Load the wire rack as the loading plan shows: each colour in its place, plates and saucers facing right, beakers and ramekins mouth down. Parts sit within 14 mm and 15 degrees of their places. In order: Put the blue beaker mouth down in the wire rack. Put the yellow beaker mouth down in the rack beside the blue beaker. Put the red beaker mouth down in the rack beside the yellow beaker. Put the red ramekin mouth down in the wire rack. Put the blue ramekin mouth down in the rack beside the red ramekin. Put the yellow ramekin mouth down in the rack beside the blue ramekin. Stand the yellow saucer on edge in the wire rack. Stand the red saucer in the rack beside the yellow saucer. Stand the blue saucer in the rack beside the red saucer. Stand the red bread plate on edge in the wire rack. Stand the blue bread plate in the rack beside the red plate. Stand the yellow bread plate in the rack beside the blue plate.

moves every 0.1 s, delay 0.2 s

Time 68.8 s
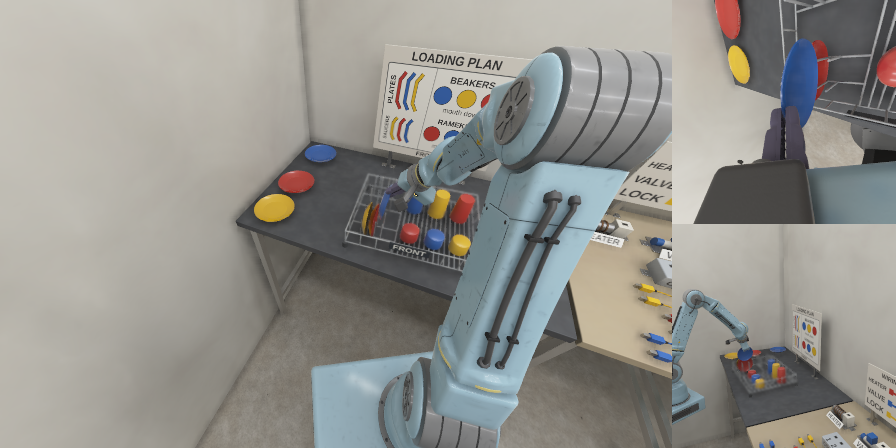C547 R536615389450577540580559488002e552524306

R502520500
R502522499
R500524499499500499500
R500523500499500497500
R498521500499500496500
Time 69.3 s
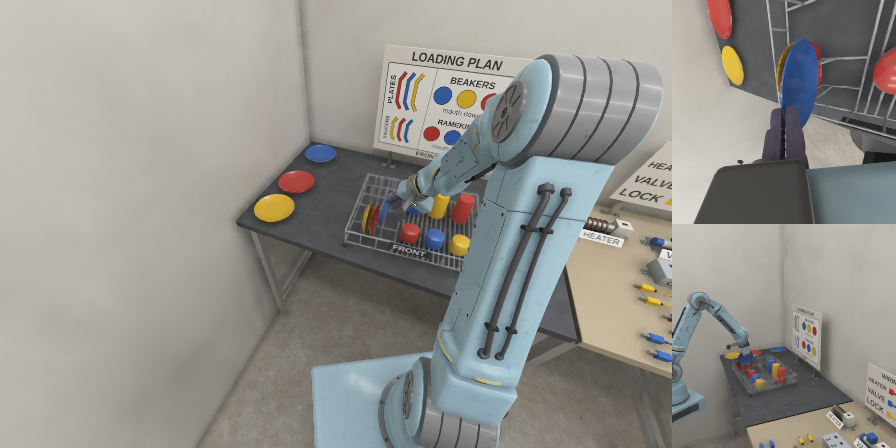C547 R536626389449577539580559488002e554528313

R497519500498500495500
R497518501498500495500
R497516501499500495510
R498511500499500497508
R499504500
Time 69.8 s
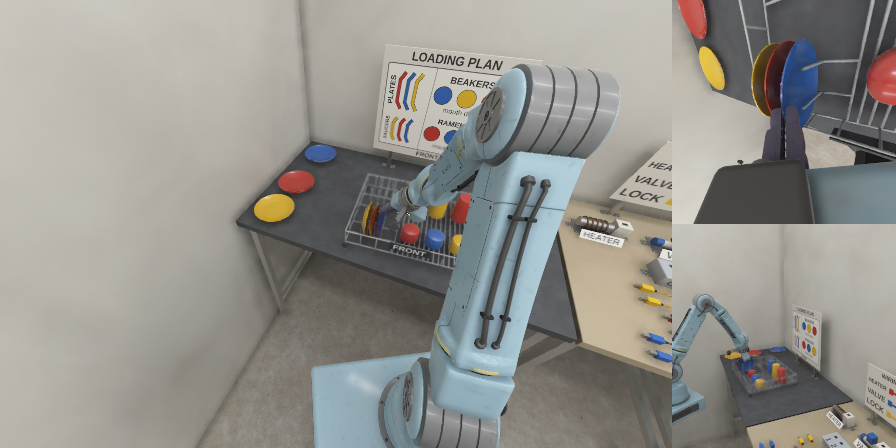C547 R535636389456582537585551486005e553531319

hold
R500500500500500499500
hold
hold
hold
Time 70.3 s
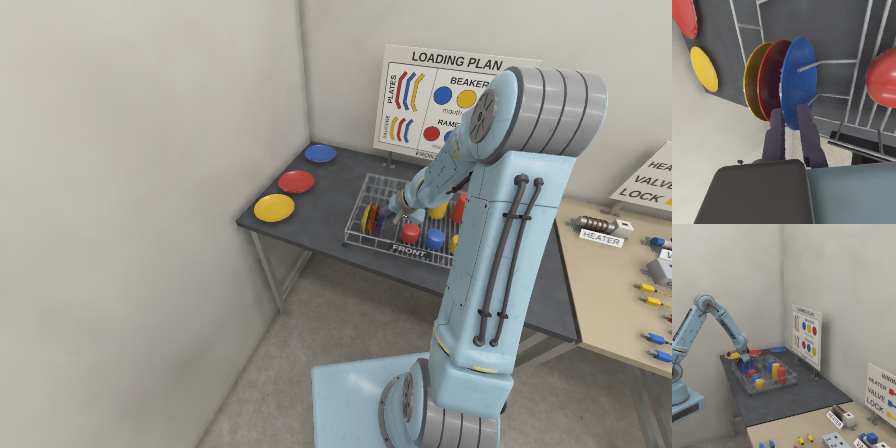C547 R535637389458583537585550486014e553531320

hold
R503491497500500500507
R506481494500499499500
R505470494502494495500
R501466499504489492500
R493474504505487490500
R486486510505487489500
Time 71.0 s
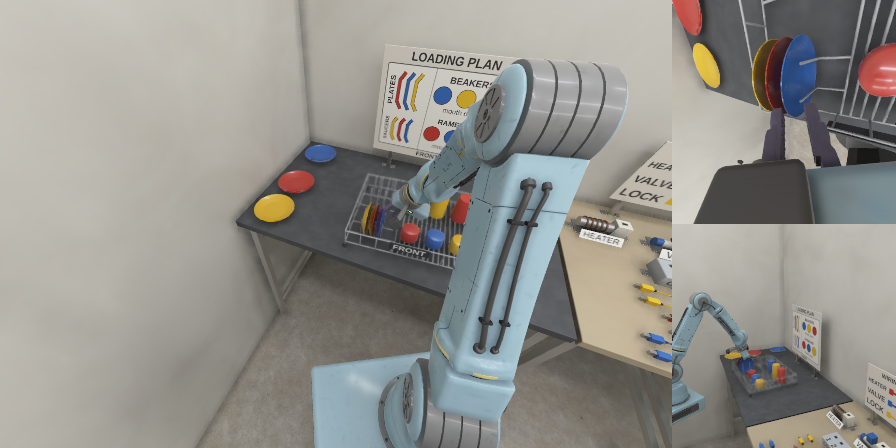C547 R536628387460584536588546492021e550526311

R478496515505486489500
R473502518506486489500
R471508519506486489500
R469510521506486488500
R468510521506486488500
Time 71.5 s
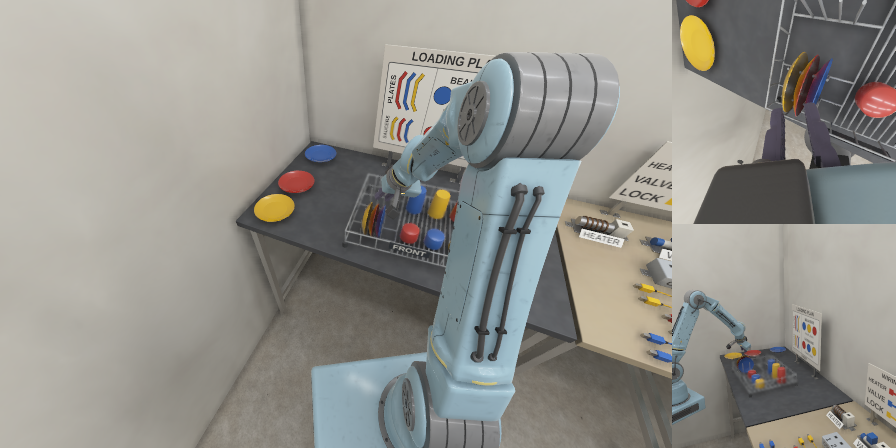C547 R526623394468588536594527520021e542527314

R468510521506486489500
R469510521505487489500
R469511521505487489500
R467510521506486488500
R469510521506486489500
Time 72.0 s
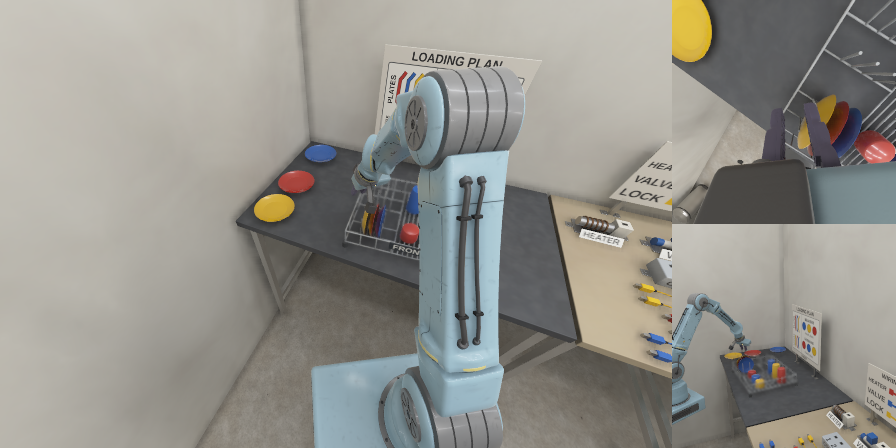C547 R509629405477590538589503546021e529534323

R468510521506486489500
R468511521506486489500
R468510521506486488500
R469509521506487488500
R468510521506486489500e467523508
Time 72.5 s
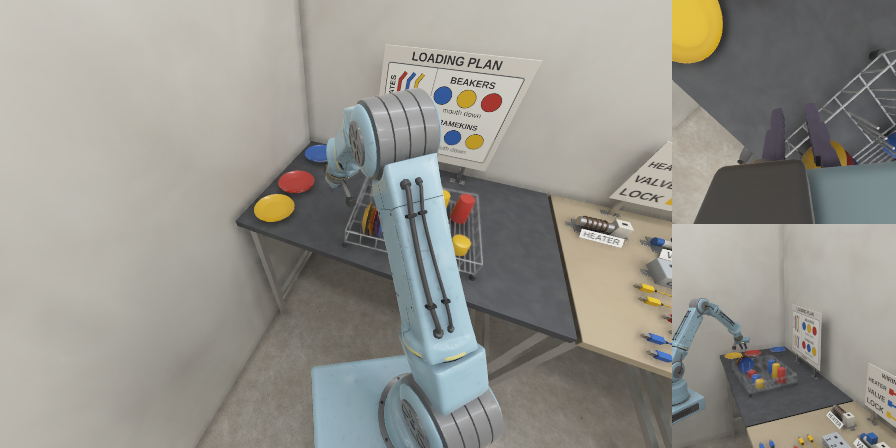C547 R492634416485589542572480566021e513544330

R468510521506486489500e469525509
R468510521506487489500
R468509522506486489500
R468510521506486489500
R470511521506486489500
